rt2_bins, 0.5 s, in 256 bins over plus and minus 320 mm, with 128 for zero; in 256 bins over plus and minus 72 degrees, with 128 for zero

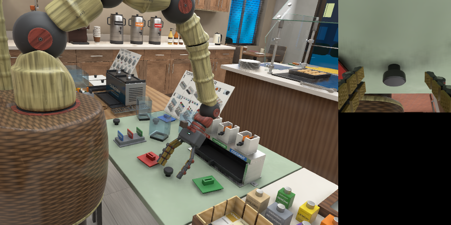R 405 -177 791, -65 6 -76, -9 -100 -1, 97. Base. Camera -195 -728 1337, 67 65 -36, 72 -69 8

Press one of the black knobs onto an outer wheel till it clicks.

0 128 128 128 128 128 128 138 128 128 128
